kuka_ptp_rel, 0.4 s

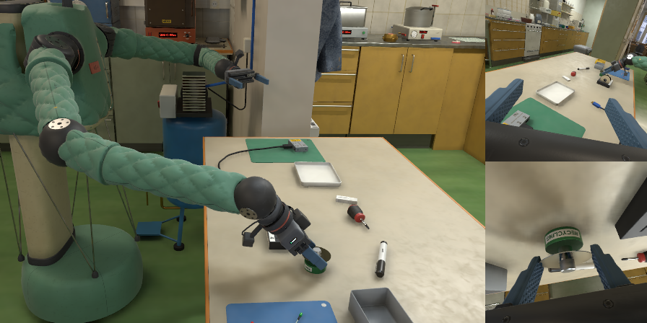R joints 60 65 -55 50 -77 52 138, 917 -876 37, 67 16 -72, -23 97 0, 64. L joints 75 44 -81 121 10 -22 -112, 760 -53 236, 57 -82 -7, -82 -57 -2, 110. Torso joints 584. Camera 766 -1722 602, -2 92 -38, 100 3 3

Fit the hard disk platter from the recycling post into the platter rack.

R: PTP_REL {A1 1.58, A2 2.02, A3 -0.93, A4 4.08, A5 -3.40, A6 -0.69, A7 2.31}
R: GRIP(58.7)
